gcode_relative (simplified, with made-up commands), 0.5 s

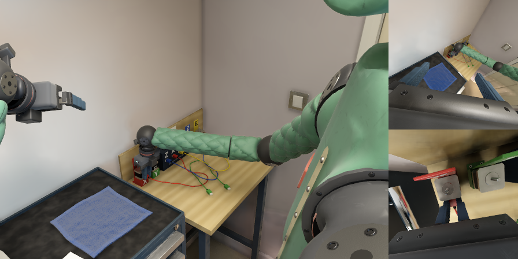R 800 -537 59, 13 -3 -99, -27 -96 0, 16. L 697 -34 609, 23 -79 -57, -93 -35 11, 110. Base. Camera 174 443 887, 33 -82 -47, -93 -37 -1

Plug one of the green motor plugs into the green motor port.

T1 G91 G1 X-1.6 Y0.5 Z4.8 A-0.5 B-0.2 C0.5 S28.5
T2 G91 G1 X-0.3 Y0.0 Z0.1
M100 (base) -0.3 0.1 0.0
